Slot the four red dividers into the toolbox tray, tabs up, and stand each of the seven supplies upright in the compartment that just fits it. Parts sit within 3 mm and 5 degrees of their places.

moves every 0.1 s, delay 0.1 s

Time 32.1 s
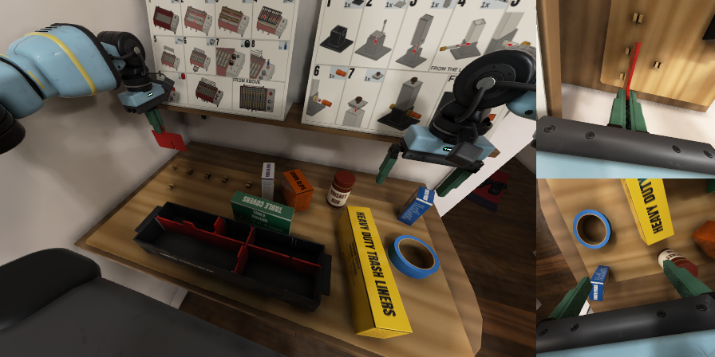C544 R578573319500600500404500529110e618522253 L413572378500600500474500403003e395526303

L536488464500483500500
L541495458499481500500
L544497457499480499500e489494490
L545497457500480499500e493492492
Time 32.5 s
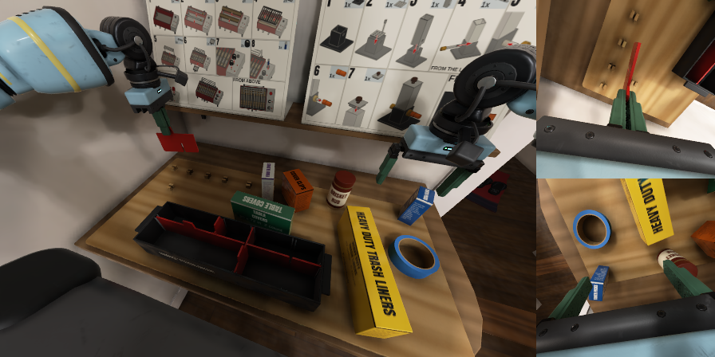C544 R578573319500600500404500529110e618522253 L429567362500600500499500400003e389522298

L544498456499480499500e498491495
L545499455499480499500
L545498456499480499500
L544498457499480500500
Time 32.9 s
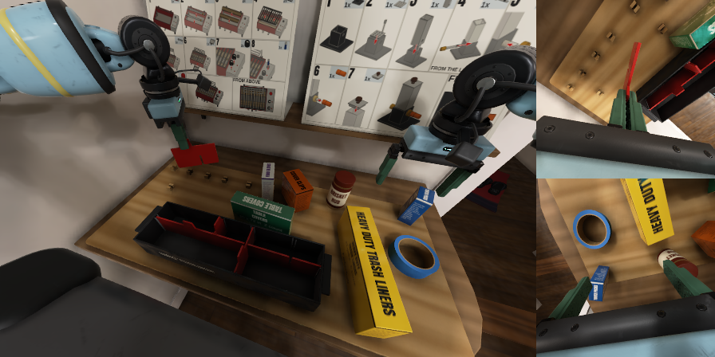C544 R578573319500600500404500529110e618522253 L448566344500600501529501404003e387519295

L545498456499480500500
L545498456500480499500
L544498456500479499500
L545498456499479499500
